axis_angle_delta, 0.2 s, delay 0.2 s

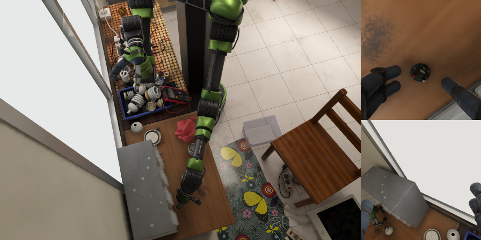R 528 -16 500, 86 1 -51, -12 -97 -22, 126, tips 0 -75 146, 12 74 147, -12 74 147. L 772 387 36, 0 0 -100, 100 -8 0, 54, tips 0 36 145, 12 -35 147, -12 -35 147. Camera 900 520 1443, -32 -24 -92, -49 87 -6

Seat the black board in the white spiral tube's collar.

right position: 0.0 0.0 0.0; middle: 0.0 0.0 0.0
left position: 0.0 -0.1 -1.2; rotation: 0.25 -0.95 -0.20 0.1; gripper: 4.4; thumb: 0.0 -0.4 0.0; index: 0.0 0.5 0.0; middle: 0.0 0.4 0.0
